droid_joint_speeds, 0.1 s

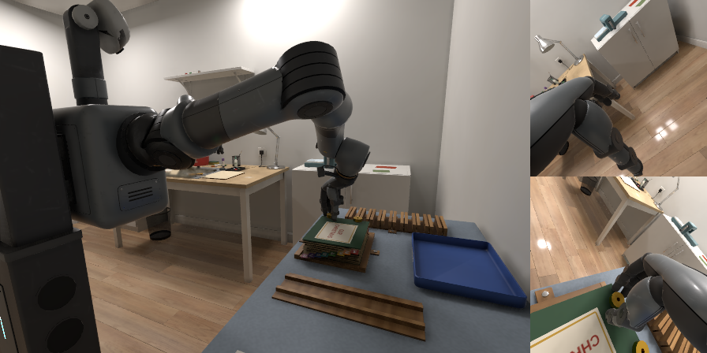R joints 47 109 -64 113 125 -36 -38, 496 -413 69, 0 0 -100, 77 64 -1, 30, tips 17 24 124, 26 70 124, 6 70 124, -13 40 67. L joints 52 49 -30 116 47 -99 54, 598 154 233, 0 0 -100, -100 0 0, 96, tips 17 13 122, 29 -106 123, 6 -107 125, -18 -107 121. Torso joints 574. Base. Camera -297 -659 348, 84 51 -19, 51 -86 -3

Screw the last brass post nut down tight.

[0.48, -0.57, -0.19, -0.91, 0.61, -1.44, -1.96, 0.69, 0.000, 0.000, 0.000, 0.000, 0.000, 0.000, 0.000, 0.000, 0.000, 0.000, 0.000, 0.000, 0.01, 0.00, 0.01, -0.01, 0.01, -0.01, -0.01, 0.00, 0.000, 0.000, 0.000, 0.000, 0.000, 0.000, 0.000, 0.000, 0.000, 0.000, 0.000, 0.000, -0.008, 0.000, 0.000, 0.00]
